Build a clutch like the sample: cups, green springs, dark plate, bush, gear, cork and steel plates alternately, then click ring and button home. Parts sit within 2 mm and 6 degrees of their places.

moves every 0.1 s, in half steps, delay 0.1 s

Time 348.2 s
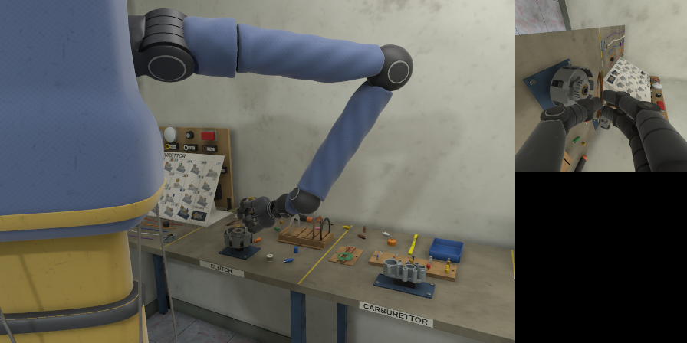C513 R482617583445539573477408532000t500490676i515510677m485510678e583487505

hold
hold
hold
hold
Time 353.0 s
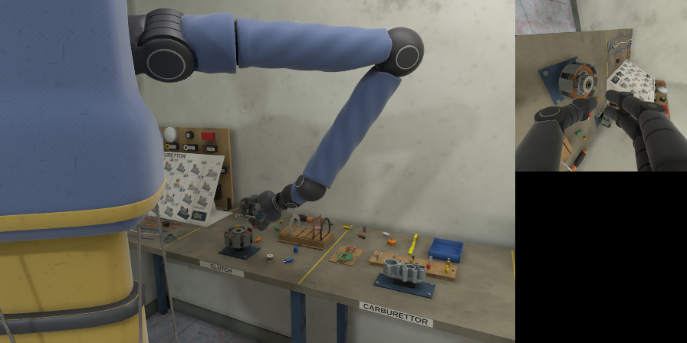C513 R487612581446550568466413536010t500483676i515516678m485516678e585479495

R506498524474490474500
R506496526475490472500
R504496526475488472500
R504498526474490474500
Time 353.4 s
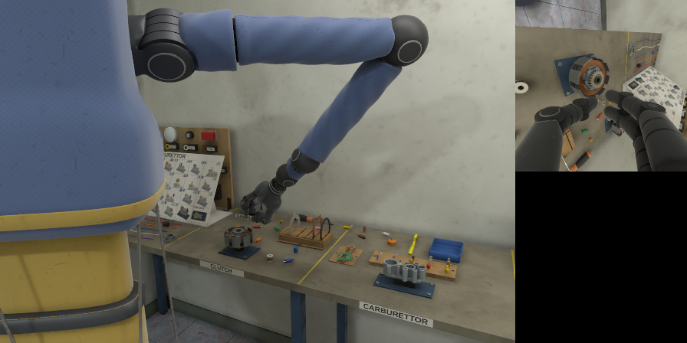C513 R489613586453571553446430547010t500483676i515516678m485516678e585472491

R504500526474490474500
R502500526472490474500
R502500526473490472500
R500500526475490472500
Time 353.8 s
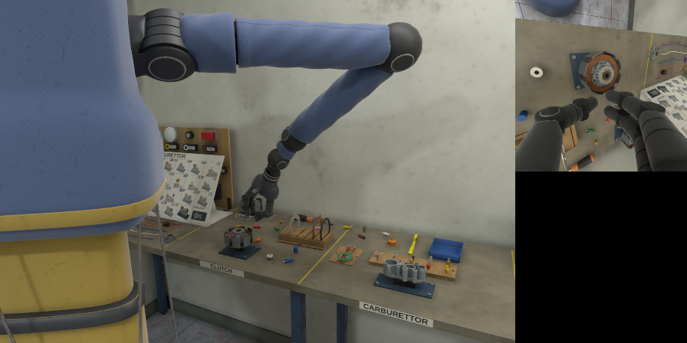C513 R490614591466587535431451553010t500483676i515516678m485516678e585475498

R498500528475490472500
R498500528473490472500
R500502526473490472500e468538615
R498504524474490474500e460532619
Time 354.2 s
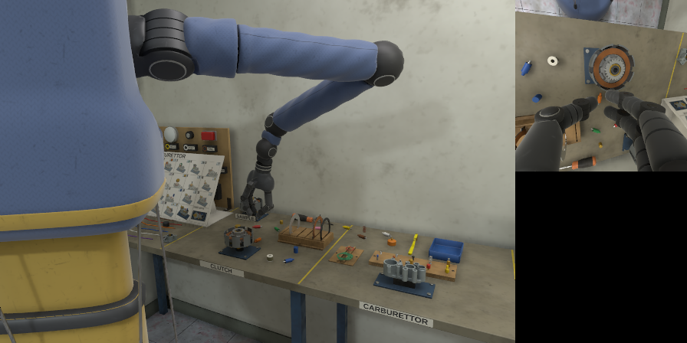C513 R492615597483597516419477554010t500483676i515516678m485516678e581484516

R498502524476490474500
R496502514482494482500
hold
hold
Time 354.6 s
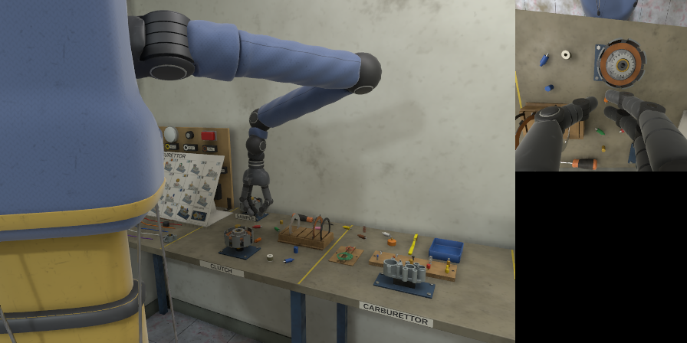C513 R493616601497600502414496551010t500483676i515516678m485516678e574489536

hold
hold
hold
hold
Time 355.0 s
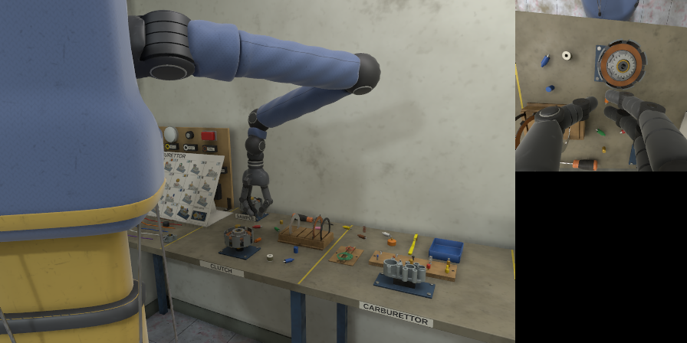C513 R492616600497600502414497551010t500483676i515516678m485516678e573489538

R494498500
hold
hold
hold
R528494510t500499500m500501500
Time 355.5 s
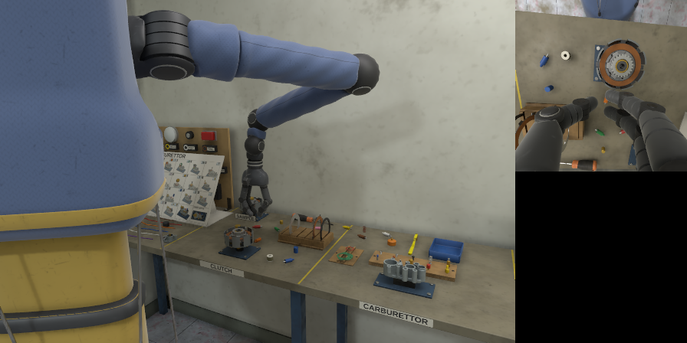C513 R492616601497600501414497551010t500483676i515516678m485516678e573490538

R558490525
R577486533
R589484538
R593484542
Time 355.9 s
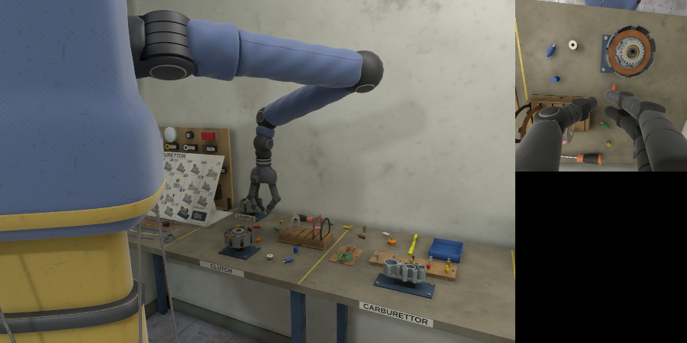C513 R503615606497600501414497551012t500482676i515516678m485517678e575488534

R593486542
R589492540
R581502537
R552524523e498500506
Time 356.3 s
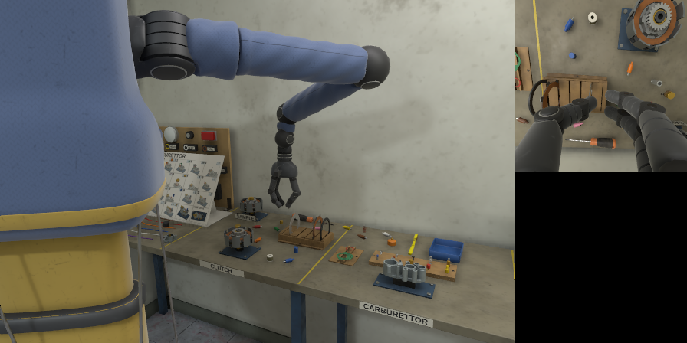C513 R523613616496600501414496551012t500482676i515516678m485517678e577485529

R522538508
R504526502
hold
hold
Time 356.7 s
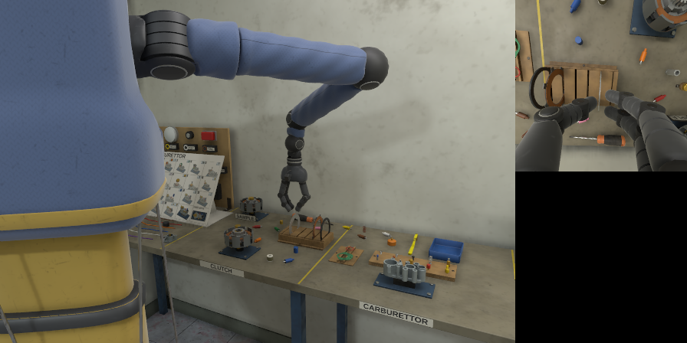C513 R531619619496600501414496551012t500482676i515516678m485517678e576486531

hold
hold
hold
hold
R498496496
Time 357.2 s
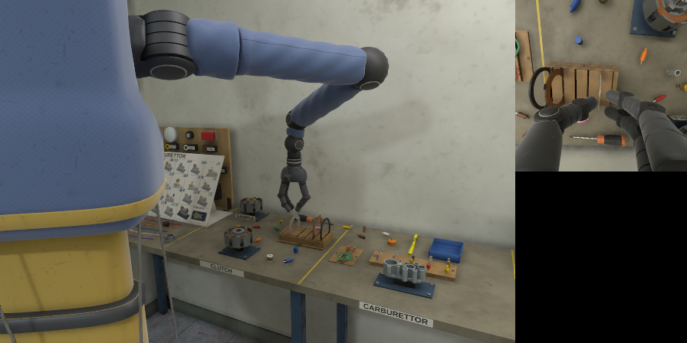C513 R531619619497600502414497551012t500482676i515516678m485517678e576486531

hold
hold
hold
R500514500
R502528500
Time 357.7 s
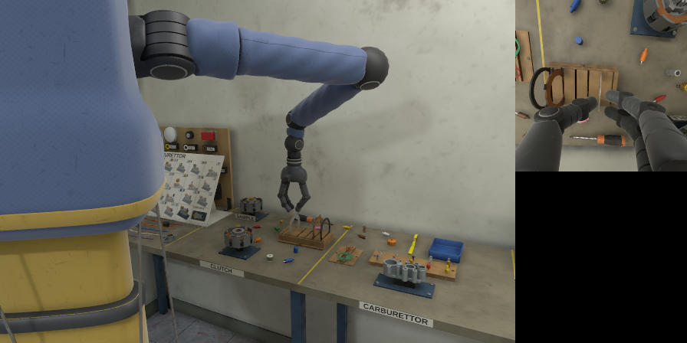C513 R531619619497600502414497551012t500482676i515516678m485517678e576486530

R500528498
R500520498
R498514498
R498512496
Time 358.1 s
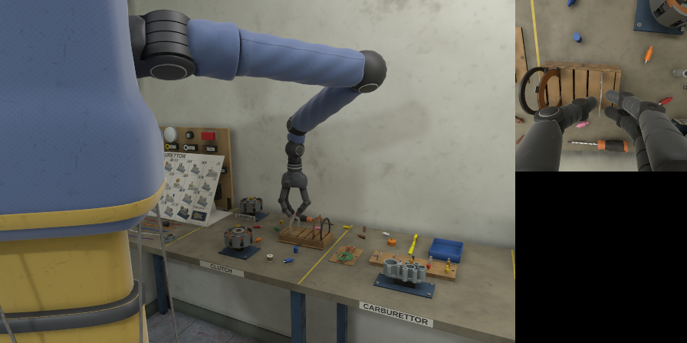C513 R531625619497600501414497551012t500482676i515516678m485517678e575488532

R498506496
hold
hold
Rt500504500i500496500m500496500
Rt500505500i500495500m500495500
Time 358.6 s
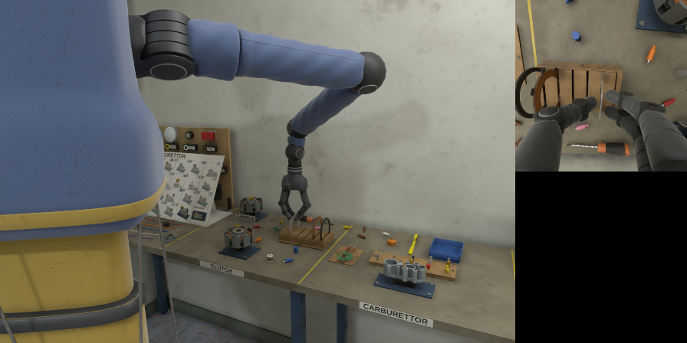C513 R531628619497600502414497551012t500482676i515516678m485517678e575489532

Ri500495500m500495500
Rt500505500i500495500m500495500
Rt500505500i500495500m500495500
Rt500505500m500495500
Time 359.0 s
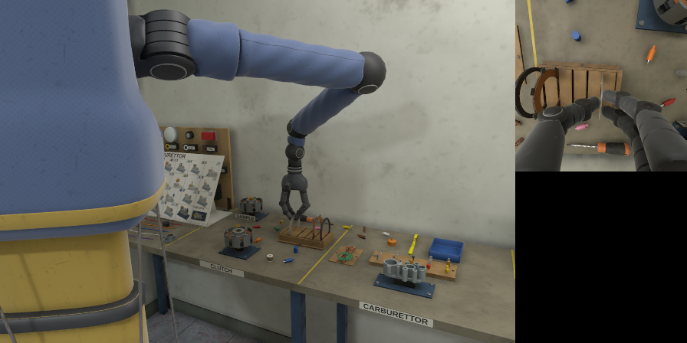C513 R531628619497600502414497551001t500487676i515511678m485511678e575489532

R498498498t500507496i500494497m500495497
Rt500515492i500487494m500488494
Rt500522487i500482490m500483491
Ri500483491m500484492
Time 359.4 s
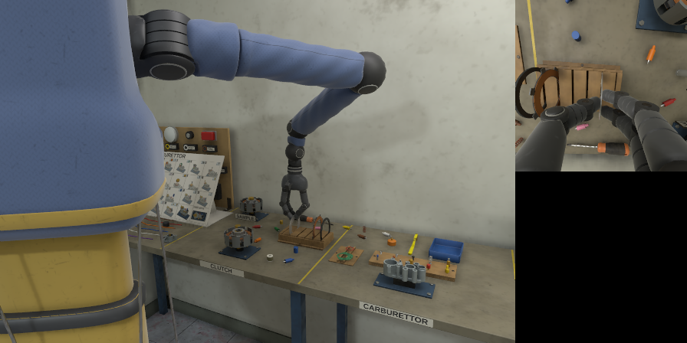C513 R531628619497600502414497551000t500490676i515509678m485509678e575489532

Ri500482491m500483492
Rt500521489
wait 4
R500494498
hold
hold
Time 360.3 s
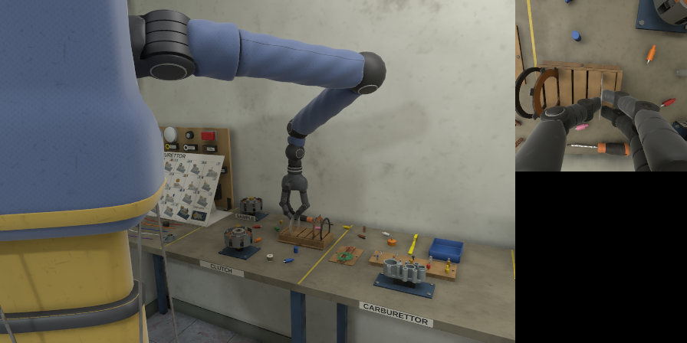C513 R531628619497600502414496551000t500490676i515508677m485508677e575489532

hold
R498484496
R498470496
R498452498
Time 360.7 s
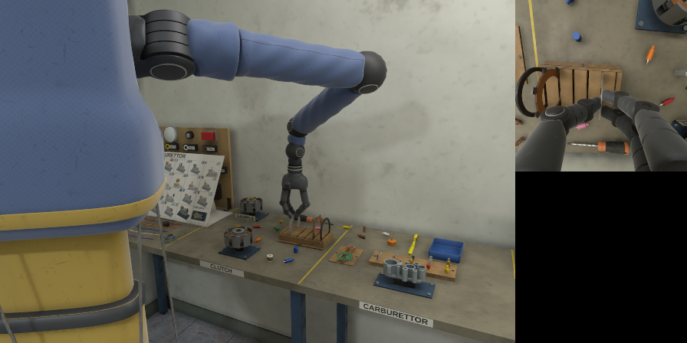C513 R531626619497600502414496551000t500490676i515508677m485508677e575488532

R498436498
R498412498
R494396498500500500500
R490398492502500504500
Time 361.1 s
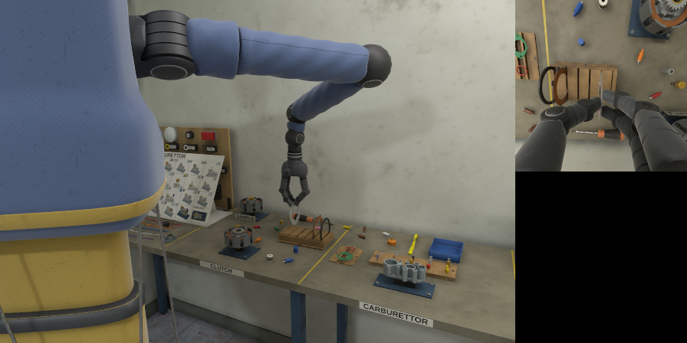C513 R531610619497600502414496551000t500491675i515508677m485509677e577484528

R482414486504500508500
R470450475510500518500
R461484467515498528500
R457504459519498532500
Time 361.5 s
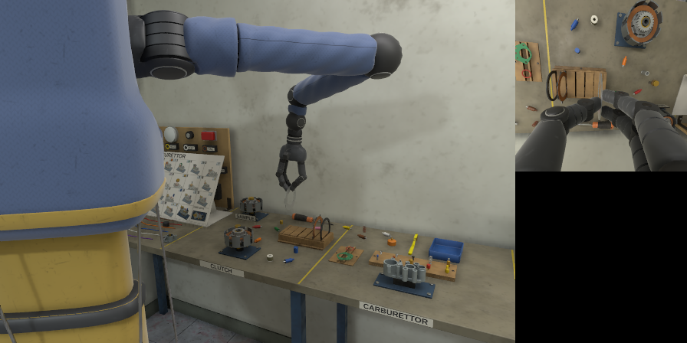C513 R527596616487599508415485550000t500491675i515508677m485509677e581479518

R453512457519500534500
R451514459519500536500
R451514461521498536500
R449516459521498534500
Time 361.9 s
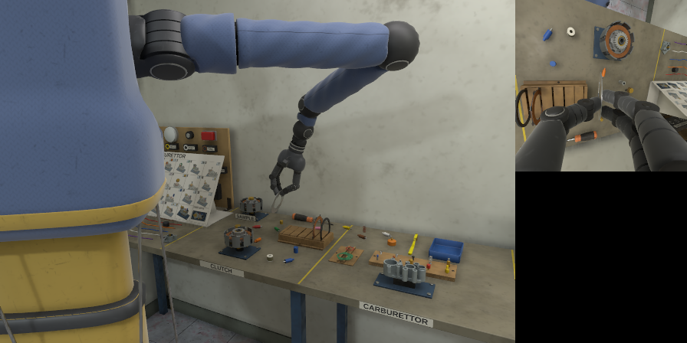C513 R516599607464591520422458546000t500491675i515508677m485509677e584474501

R449518459521498534500
R449520459521500534500
R449520459521500534500e502502474
R449522459521500536500
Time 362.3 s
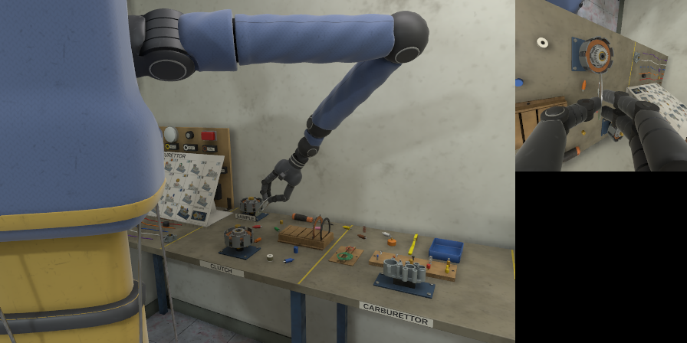C513 R504603599443576532435435538000t500491675i515508677m485509677e585470491

R447524461521498536500
R445526459521498534500
R445528463521500532500
R449536465519500532500
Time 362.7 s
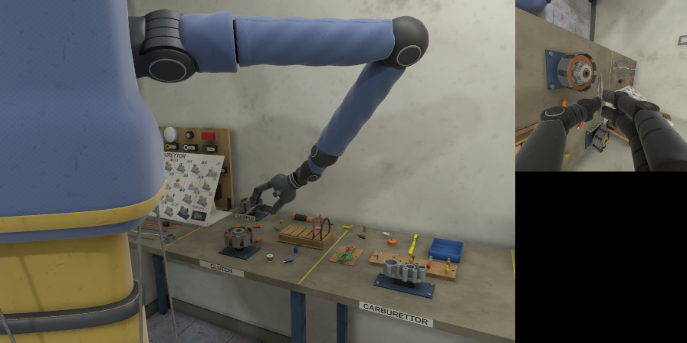C513 R492607592426553541454415526000t500491675i515508677m485509677e585473491

R455546469517500528500
R472554480512500516500
R488552490e489544552
R496532494
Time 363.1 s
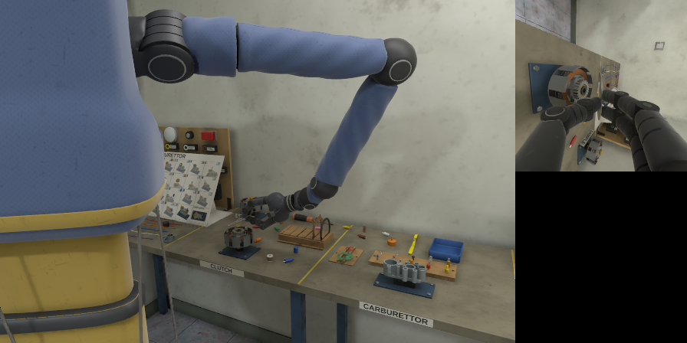C513 R485617587418537545468407518000t500491675i515508677m485509677e584484502

R496508498
hold
hold
R498506502502502506500
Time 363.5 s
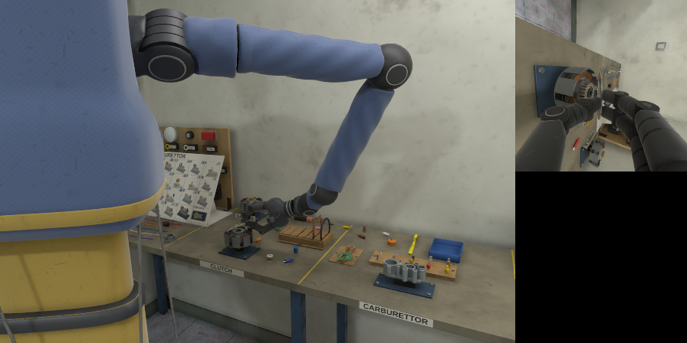C513 R485620587419536545468407518000t500491675i515508677m485509677e583487506

R494514504504502512500
R492514502504500512500
R496510498
R498508498
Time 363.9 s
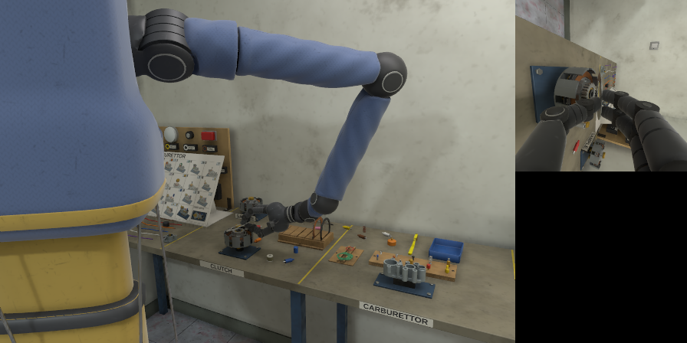C513 R484623588416530546475405516000t500491675i515508677m485509677e581491510

R498508496
R496508496
R498508498
R498504500
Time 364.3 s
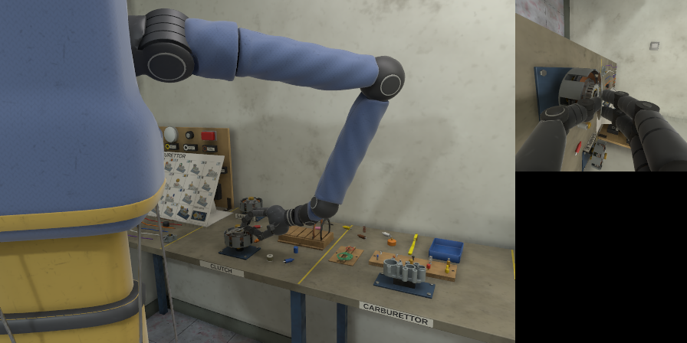C513 R484625587416530546475405516000t500491675i515508677m485509677e580494512

hold
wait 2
Rt500511495i500491496m500491496
R498494498t500501500i500499500m500499500
Rt500499500i500501500m500501500
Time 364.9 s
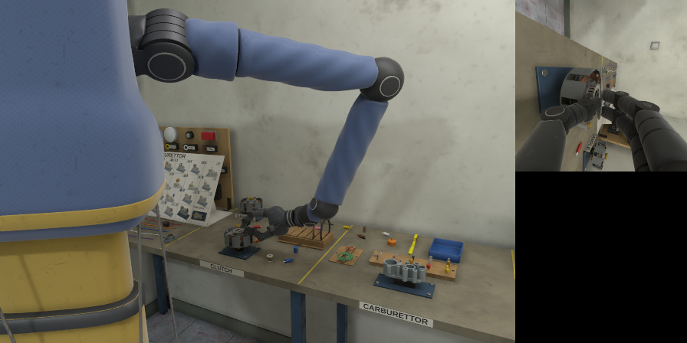C513 R484626587417530546475405516000t500490676i515509678m485509677e580494512

R504494494t500497500i500502500m500503500
R534494479t500497499i500503499m500503499
R561490463t500497499i500504499m500504499
R553472467i500503500m500503500
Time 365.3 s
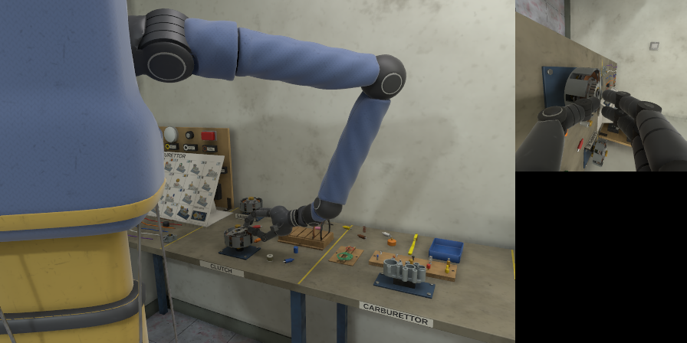C513 R489625585417530546475405516002t500487676i515511677m485512677e581493511

R524450480t500498501i500503501
R510438494t500498501m500502501
R508442500498500496500t500498501i500502501
R504462508492500486500
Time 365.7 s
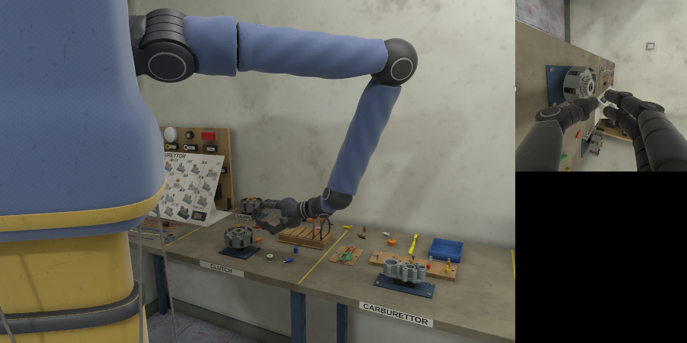C513 R495615581417530546474405516008t500484676i515515678m485515678e584484501

R500480512486500476500i500501500
R496490514483500470500t500499500
R496494516481500468500
R494496518481500468500
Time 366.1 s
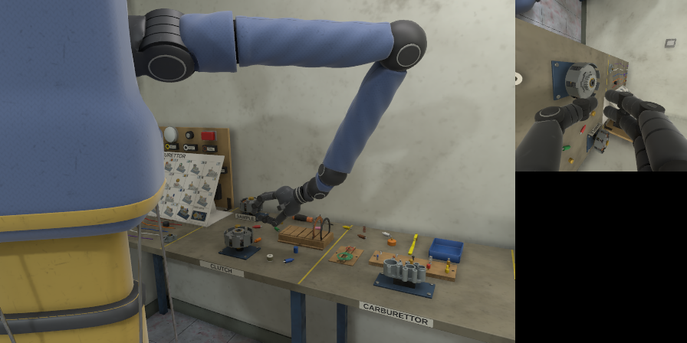C513 R495612584424549543458413526010t500483676i515516678m485515678e585475493

R492498520481500468500
R492498520483500468500
R494498520483500468500
R494498520481500470500
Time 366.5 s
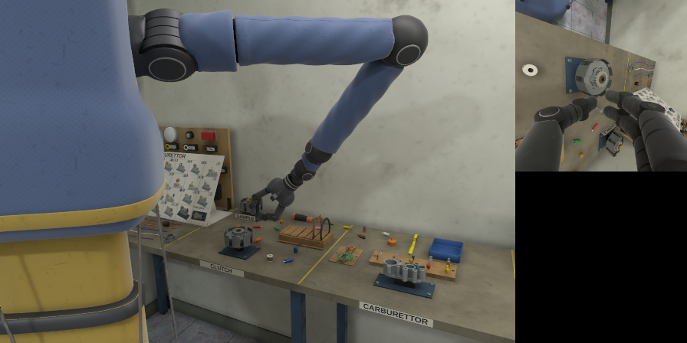C513 R495613589439571535439430536010t500483676i515516678m485515678e585472491

R492498520481500468500
R490498522481500468500
R490500522481500468500
R488500522481500468500
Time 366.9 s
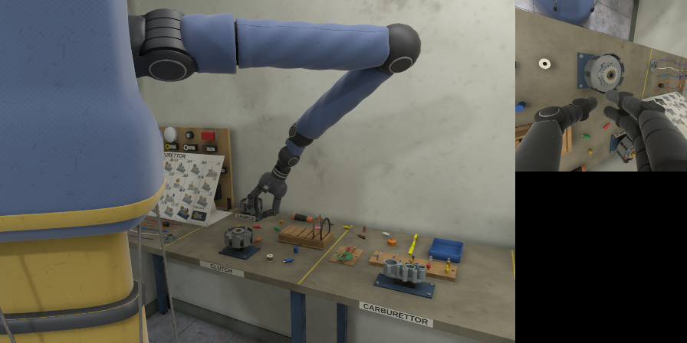C513 R494614593458587524425451544010t500483676i515516678m485515678e584476499

R488500520481500468500
R488500522481500468500e478530600
R488502522481502468500
R488502524481502466500
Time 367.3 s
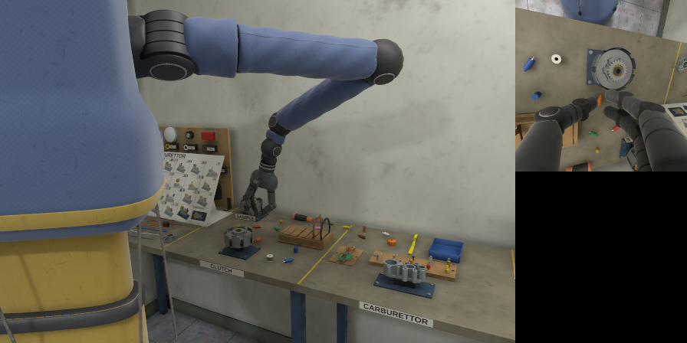C513 R493615597479597512416476549010t500483676i515516678m485515678e581483516

R488502520483500470500
R490500510488500480500
hold
R498500496
